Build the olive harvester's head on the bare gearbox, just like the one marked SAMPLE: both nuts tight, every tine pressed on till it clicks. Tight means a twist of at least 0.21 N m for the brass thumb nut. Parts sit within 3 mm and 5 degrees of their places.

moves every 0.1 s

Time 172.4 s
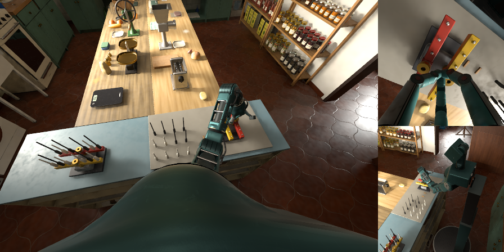C559 R561662361500600501402500481000t500494653i506503653m494503652e521626298

R485502483
R479502493
R477502503
R477502509
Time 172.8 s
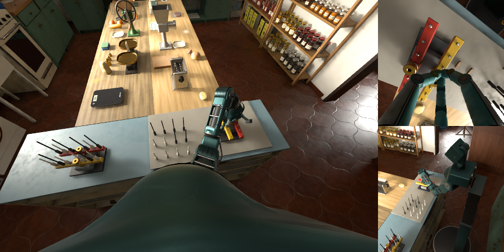C558 R555662357500600500402500481000t500494653i506503653m495503652e518629296

R479502512
R485501517
R493501523
R504500522
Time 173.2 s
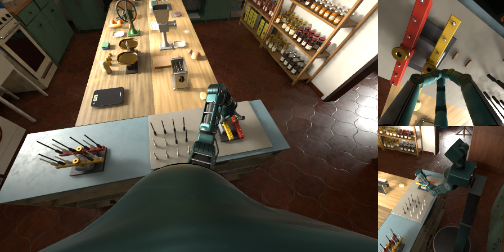C558 R549663363500600500402500481000t500494653i506503653m494503652e516627300

R514501518
R519501515
R520500512
R521499504
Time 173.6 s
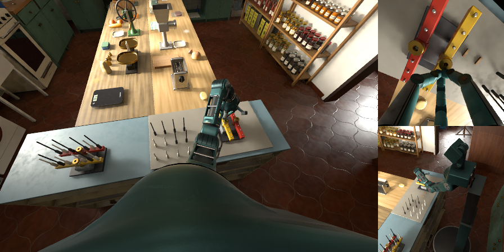C559 R554663369499600500402499481000t500494653i506503653m494503652e519621304

R522500495
R517502485
R509502479
R504502478
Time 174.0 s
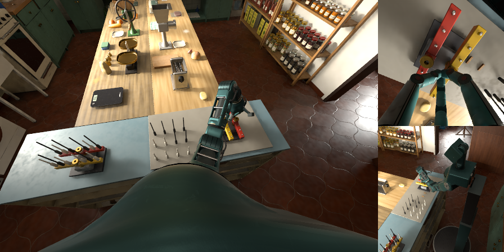C559 R561663365500600500402500481000t500494653i506503653m494503652e521623301

R500502479
R493501481
R485501484
R479501494
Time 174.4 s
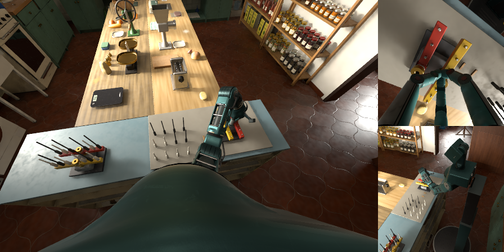C559 R559663357500600501402500481000t500494653i506503653m494503652e519628296

R477502503
R477502508
R478501512
R485501517
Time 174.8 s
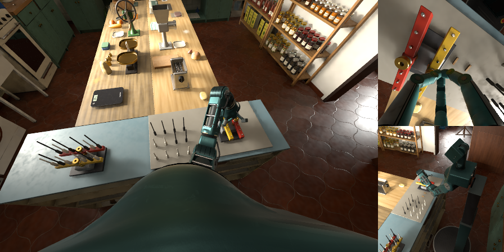C558 R551663358500600500402500481000t500494653i506503653m494503652e516629296

R493500523
R505500522
R512501518
R510500512
